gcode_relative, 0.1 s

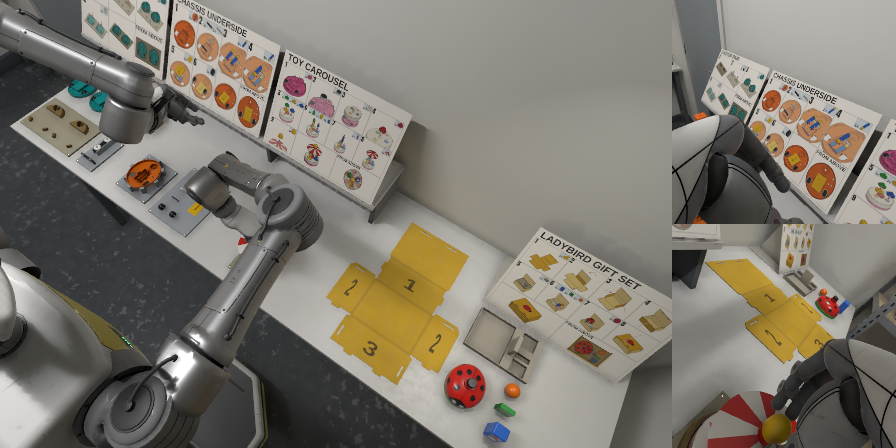R 524 0 962, -2 2 -100, 17 -98 -3, 31, tips 15 27 134, 26 75 135, 7 74 135, -11 43 71. L 602 202 1263, 55 -27 -79, -44 -90 0, 15, tips 15 -29 134, 16 -73 135, 7 -47 80, -11 -43 71. Base. Camera 201 -449 2015, 41 24 -88, 57 -82 4

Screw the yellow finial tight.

T1 G91 G1 X0.4 Y0.1 Z0.3 A0.4 B-0.2 C11.8 S31.5
T2 G91 G1 X0.0 Y0.0 Z0.0 A0.0 B0.0 C0.0 S14.7
